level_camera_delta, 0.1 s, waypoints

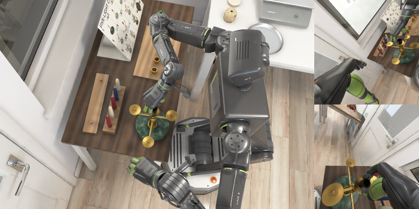R 46 1218 522, -1 100 0, -75 0 -66, 24, tips 15 28 124, 24 66 125, 7 67 125, -10 42 56, -22 42 51. L 22 1049 208, 0 100 0, 76 0 -65, 96, tips 15 12 123, 21 -106 124, 4 -106 125, -13 -107 122, -28 -104 102. Base. Camera 1448, 4 91 41, 100 -5 0

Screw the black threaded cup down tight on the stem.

R500499501500457500510t500494500i500506500m500506500r500499501l500499501 L500500500499499501500 B500500500
